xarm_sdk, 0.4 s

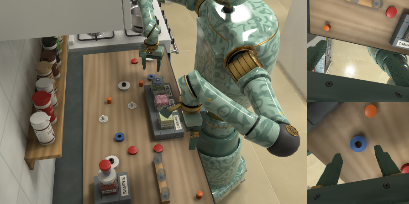R 335 -150 82, 0 0 -100, 92 -39 0, 60. L 301 396 241, -1 0 -100, 0 -100 0, 110. Base. Camera 517 1010 1037, -11 -69 -71, -99 16 0
right.set_servo_cartesian([335.3, -150.2, 81.6, 179.9, -0.3, 67.1])
right.set_gripper_position(463)
left.set_servo_cartesian([300.7, 396.4, 240.6, -179.9, 0.4, 0.0])
left.set_gripper_position(850)
base.move(0.0, 0.0, 0.0)

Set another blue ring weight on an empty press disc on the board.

right.set_servo_cartesian([334.9, -151.5, 44.6, 179.9, -0.3, 67.1])
left.set_servo_cartesian([300.8, 396.3, 240.6, -179.9, 0.4, 0.0])
